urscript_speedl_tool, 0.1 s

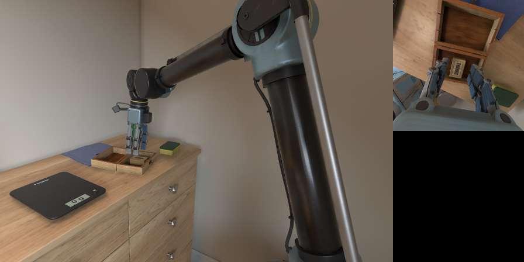R -213 324 840, -7 100 1, 19 0 98, 56. Camera 401, 2 28 96, 100 -6 0

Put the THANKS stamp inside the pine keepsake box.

speedl(in_tool([-0.051, -0.003, -0.197, 0.00, 0.00, 0.00]), a=5)
rq_move(135)
